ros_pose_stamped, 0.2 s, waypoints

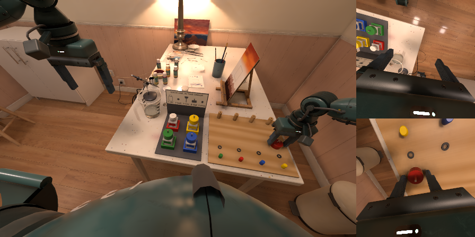R 455 -342 31, 0 0 -100, 1 100 0, 50. L 390 314 270, 0 0 -100, 0 100 0, 110. Base. Camera 107 13 493, 66 11 -74, 16 -99 0
right_pose: {position: {x: 0.4555, y: -0.3418, z: 0.0306}, orientation: {x: -0.007, y: -1.000, z: 0.001, w: 0.000}}
right_gripper: {position: 0.0498}
left_pose: {position: {x: 0.3898, y: 0.3139, z: 0.2703}, orientation: {x: 0.000, y: -1.000, z: 0.000, w: 0.000}}
left_gripper: {position: 0.1100}
base: {forward: 0.0000, left: 0.0000, turn_left: 0.000}

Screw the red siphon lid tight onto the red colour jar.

right_pose: {position: {x: 0.4555, y: -0.3418, z: 0.0286}, orientation: {x: -0.010, y: -1.000, z: 0.002, w: -0.001}}
right_gripper: {position: 0.0338}
left_pose: {position: {x: 0.3900, y: 0.3137, z: 0.2702}, orientation: {x: 0.000, y: -1.000, z: 0.000, w: 0.000}}
base: {forward: 0.0002, left: 0.0004, turn_left: 0.000}
